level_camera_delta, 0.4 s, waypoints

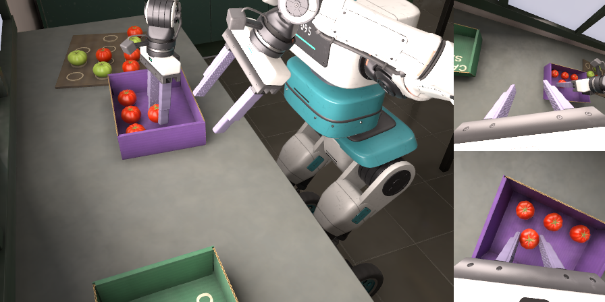R -175 628 916, -12 99 -7, -53 0 85, 50. L -29 449 671, -55 83 12, -44 -41 80, 75. Base. Camera 673, 0 63 77, 100 0 0

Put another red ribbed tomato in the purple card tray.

R500519500499500500512 L500500500 B500500500
